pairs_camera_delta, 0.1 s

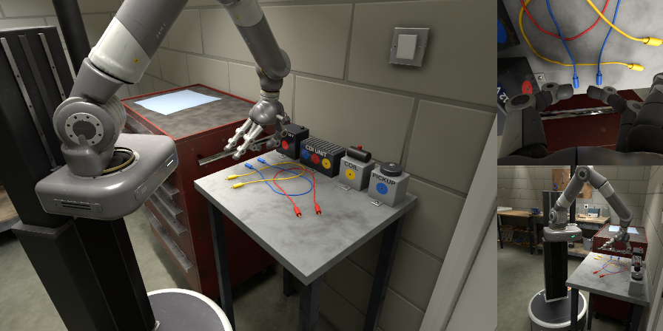R 53 -58 1029, -7 86 51, -86 20 -47, 21, tips 0 -23 158, 30 124 157, 0 22 160, -30 124 157. Base. Camera 1356, -5 -88 -47

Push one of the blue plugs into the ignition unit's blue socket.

position x=+0 y=+6 z=+14 rotation rx=-0.7 ry=-3.4 rz=-2.0 grip=+1 thumb thumb_x=+0 thumb_y=+0 thumb_z=+1 index index_x=+0 index_y=+1 index_z=+0 middle middle_x=+0 middle_y=+0 middle_z=+1 ring ring_x=+0 ring_y=+1 ring_z=+0 | base forward=+0 left=+0 turn_left=+0.0
